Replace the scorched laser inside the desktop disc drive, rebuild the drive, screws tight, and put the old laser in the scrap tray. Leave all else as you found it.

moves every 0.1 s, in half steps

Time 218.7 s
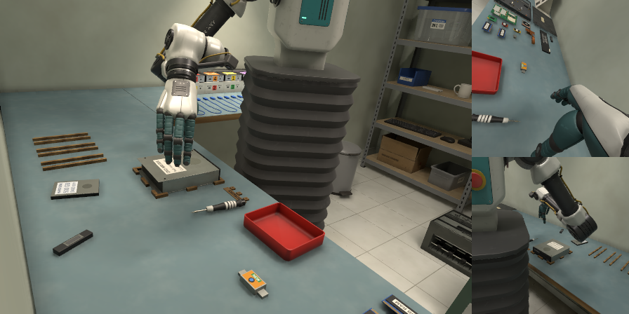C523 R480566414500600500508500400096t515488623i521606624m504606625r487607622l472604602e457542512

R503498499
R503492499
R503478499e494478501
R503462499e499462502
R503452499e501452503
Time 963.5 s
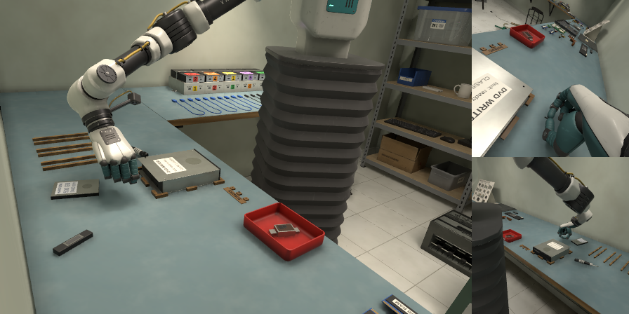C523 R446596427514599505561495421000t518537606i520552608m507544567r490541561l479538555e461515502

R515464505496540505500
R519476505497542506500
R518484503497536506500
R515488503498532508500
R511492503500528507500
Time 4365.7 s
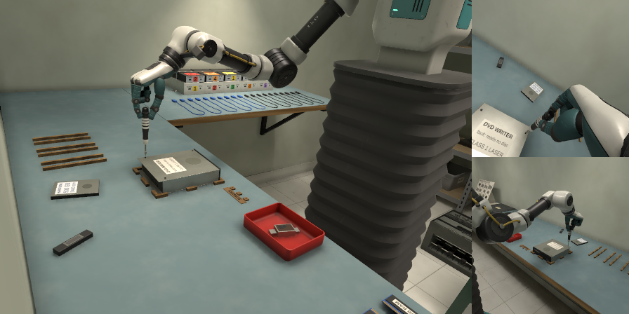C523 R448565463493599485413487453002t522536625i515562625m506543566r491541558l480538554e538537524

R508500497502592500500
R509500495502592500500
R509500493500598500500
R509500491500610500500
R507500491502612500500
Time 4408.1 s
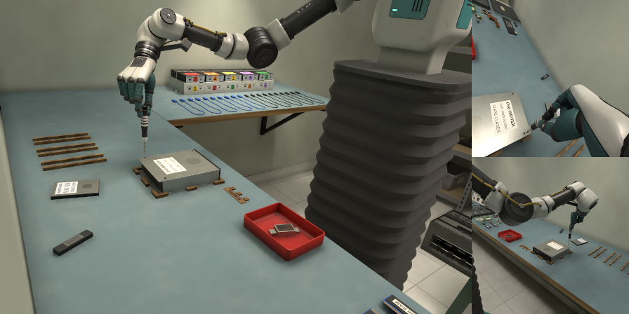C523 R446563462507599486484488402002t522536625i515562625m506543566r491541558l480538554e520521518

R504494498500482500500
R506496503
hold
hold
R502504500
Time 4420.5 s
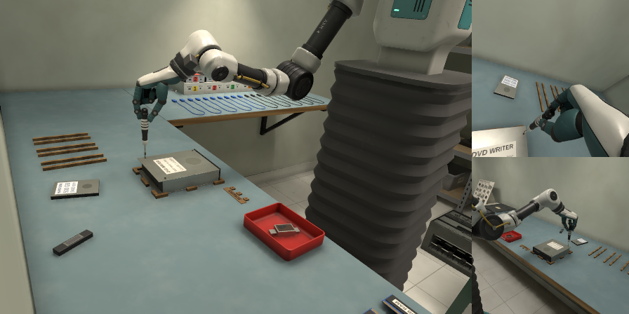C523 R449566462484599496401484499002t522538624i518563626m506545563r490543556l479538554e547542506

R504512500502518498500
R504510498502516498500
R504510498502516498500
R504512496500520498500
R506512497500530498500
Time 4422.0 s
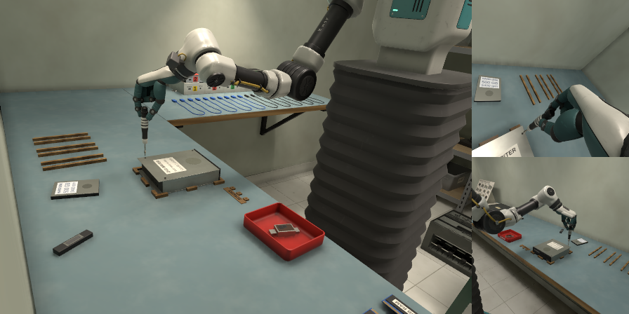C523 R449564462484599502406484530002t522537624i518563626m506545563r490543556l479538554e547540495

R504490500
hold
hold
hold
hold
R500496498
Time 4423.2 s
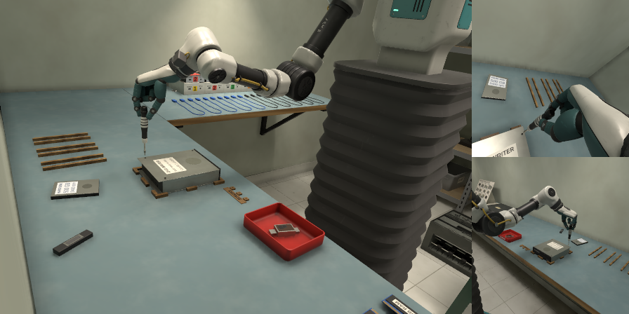C523 R449564462484599499402485512002t522537624i518563626m506545563r490543556l479538554e547541501

R499498506498438502500
R502496502498460500500
R502494498500484500500
hold
R502496498
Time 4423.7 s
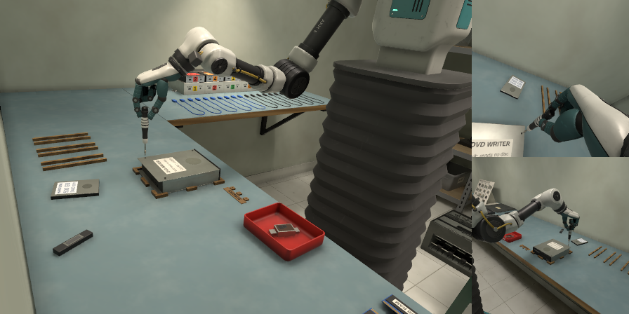C523 R449564463485599494403484482002t522537624i518563626m506545563r490543556l479538554e546542511

hold
R502500500498500500500
hold
R502502498
R504502498
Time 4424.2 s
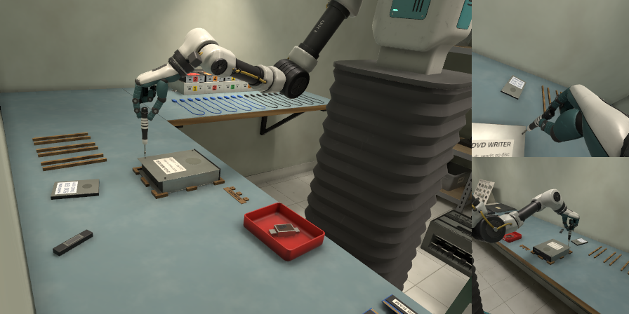C523 R449565462485599493403484482002t522537624i518563626m506545563r490543556l479538554e546542511

R504502498
hold
hold
R502492500
R502488500
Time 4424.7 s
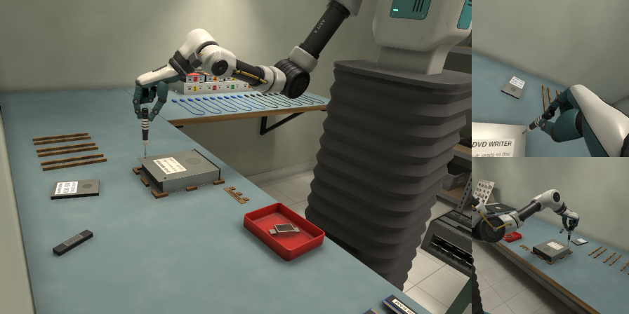C523 R449565462485599493403484482002t522537624i518563626m506545563r490543556l479538554e546542511

R502488500
R504492502
R504500502
R502506500
R502506500
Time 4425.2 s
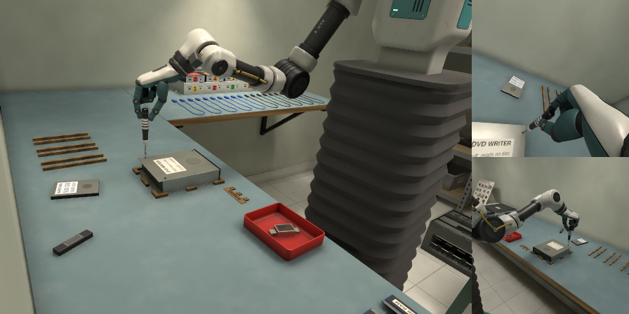C523 R449565463485599493403484482002t522538624i518563626m506545563r490543556l479538554e546542512

hold
hold
R502496498
R502492498
hold
hold
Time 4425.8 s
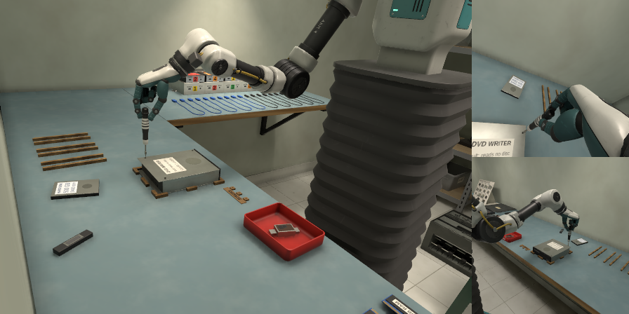C523 R449565463485599493403484482002t522537624i518563626m506545563r490543556l479538554e546542512

R502498498
R502502498
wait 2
R502502500
R502504500
hold
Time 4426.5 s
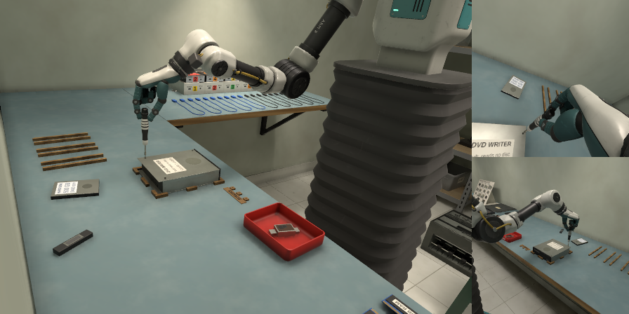C523 R449566463485599493403484482002t522538624i518563626m506545563r490543556l479538554e546542511

R504506500
hold
hold
R504508498502514500500
R504508498502528500500
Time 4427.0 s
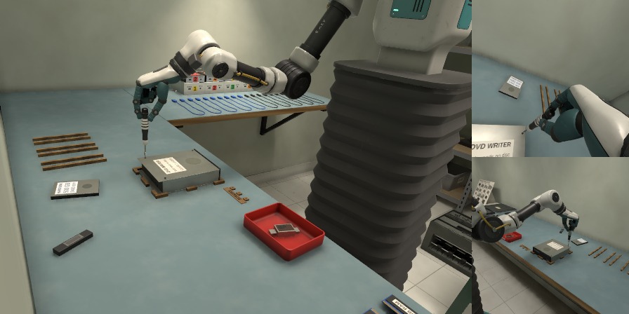C523 R449566463484598494402483488002t522538624i518563626m506545563r490543556l479538554e547542511

R504508496500534498500
R504508496500536498500
R504508496500536498500
R504508496502534498500
R504508496502522498500
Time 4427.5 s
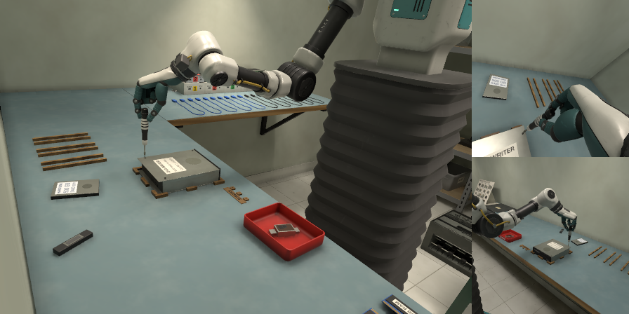C523 R449566462483599499403483518002t523538624i518563626m506545563r490543556l479538554e548542501

hold
hold
hold
R502494500
R502486500500494498500
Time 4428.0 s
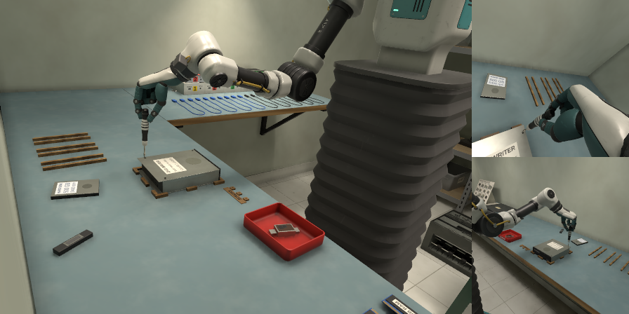C523 R450566462484599499403484519002t523537624i518563626m506545563r490543556l479538554e548541499

R498486502500460500500
R496490504500424500500
R495494506500408502500
R495492506498412502500
R496494504498416500500
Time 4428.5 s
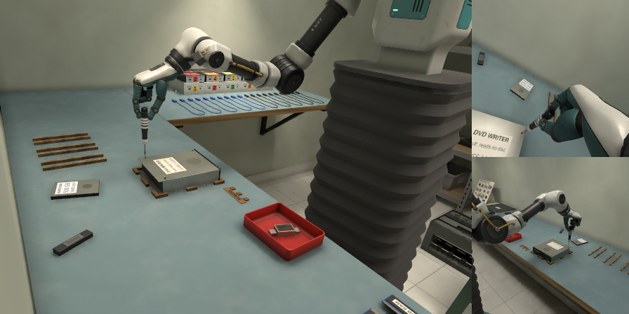C523 R448565463488599490412484455002t523537624i518563626m506545563r490543556l479538554e543540518

R496494500500416500500
R494494497500416500500
R494492497498418500500
R494492499498416500500
R494492497498430500500
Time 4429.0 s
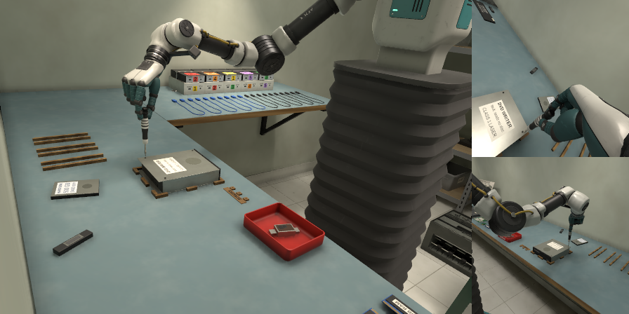C523 R446565463498599485466485407002t523537624i518563626m506545563r490543556l479538554e528528526

R500492498496476500500
R506494499498514500500
R508494501500518500500
hold
R502496500
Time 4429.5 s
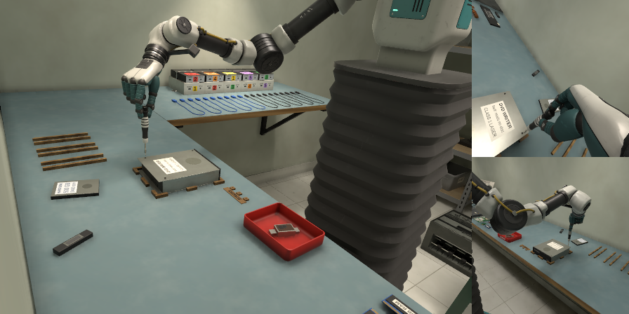C523 R447564463498599484464484408002t523537624i518563626m506545563r490543556l479538554e527527526

hold
hold
R502490500
R502484498
R502486498
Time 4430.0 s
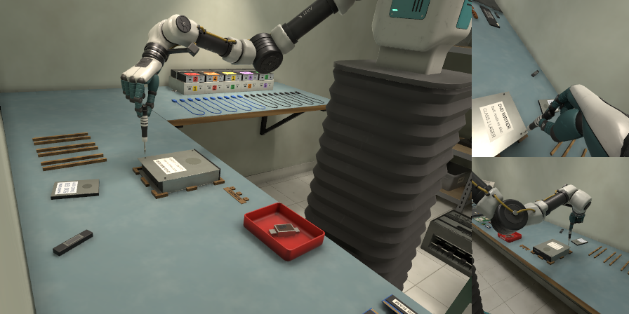C523 R446563462498599484464484408002t523537624i518563626m506545563r490543556l479538554e526527526

hold
R502496500500502500500
hold
hold
R504504500500500502500
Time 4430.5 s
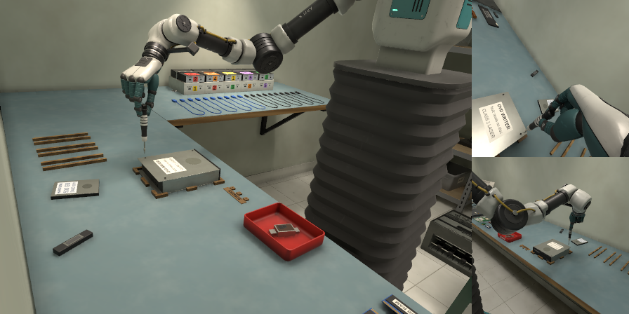C523 R446563463498599484463484408002t523537624i518563626m506545563r490543556l479538554e526527526

R506512501
R506510501
hold
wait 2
R502494498
R502498498
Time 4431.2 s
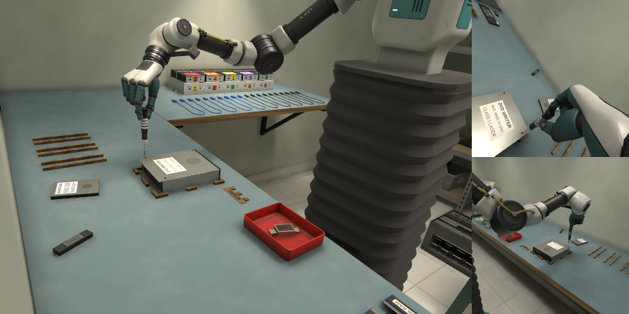C523 R446565463497599484463484408002t523537624i518563626m506545563r490543556l479538554e527527527

R502500498
R504500500
hold
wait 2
R502496500
R502492498
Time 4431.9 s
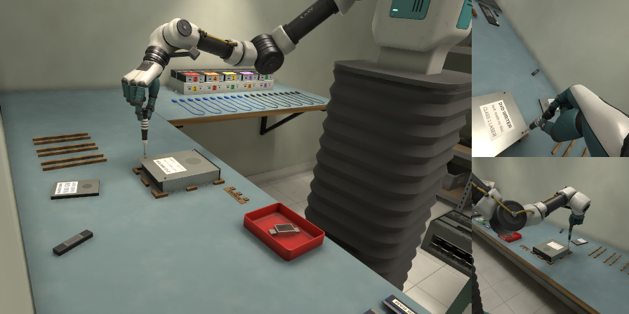C523 R447565463497599484463484408002t523538624i518563626m506545563r490543556l479538554e527527526

R504492498
hold
R504498500
R504502500
hold
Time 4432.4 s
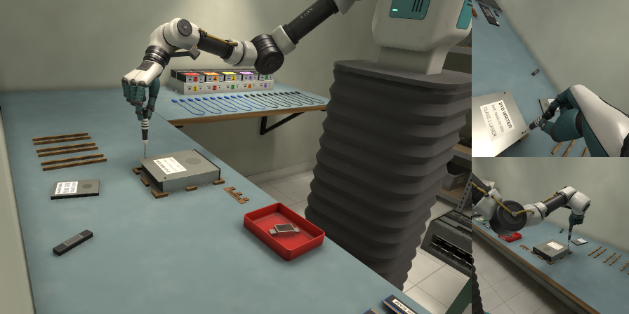C523 R447566463497599484463484408002t523538624i518563626m506545563r490543556l479538554e527527527

hold
R502494500
R502490498
hold
hold
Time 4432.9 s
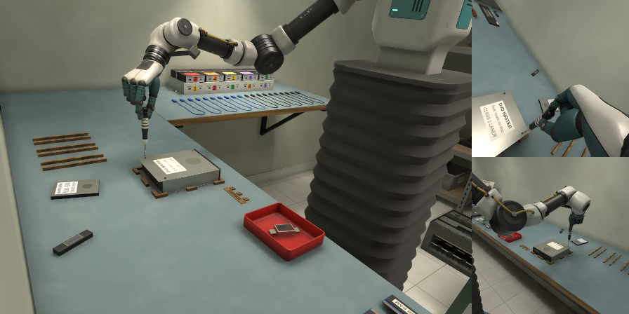C523 R447565462497599484463484408002t523537624i518563626m506545563r490543556l479538554e527527527

R504500498
R504502500
R504502500
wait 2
R502494500
R502492500
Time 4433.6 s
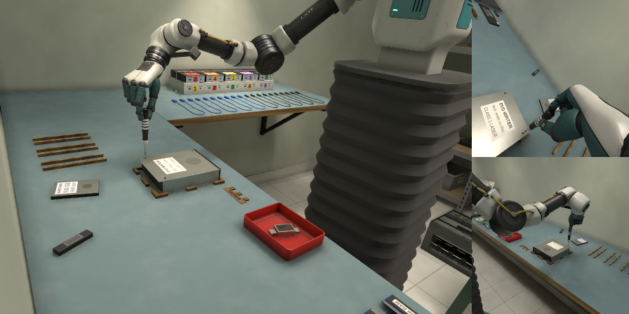C523 R447565463497599484463484408002t523537624i518563626m506545563r490543556l479538554e527528527

hold
hold
R502498500
R502500500
hold
